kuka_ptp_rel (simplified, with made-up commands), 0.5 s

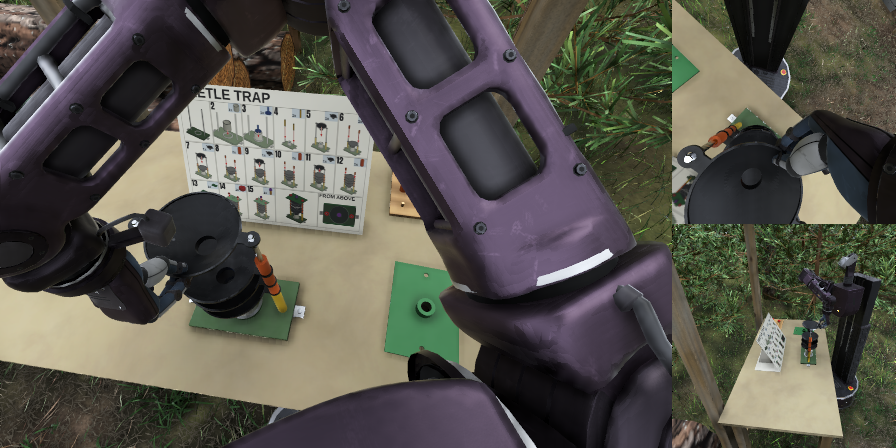R joints 120 -5 -106 111 109 -69 -41, 333 93 280, 59 -35 -73, -63 37 -69, 0, tips 13 35 104, 20 43 105, 5 44 105, -9 36 47, -18 35 43. Torso joints 663. Base. Camera 116 -27 631, 51 -20 -84, -37 -93 0

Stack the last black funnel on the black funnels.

PTP_REL {A1 -4.68, A2 1.81, A3 1.57, A4 -0.23, A5 -1.80, A6 -1.03, A7 -0.38}
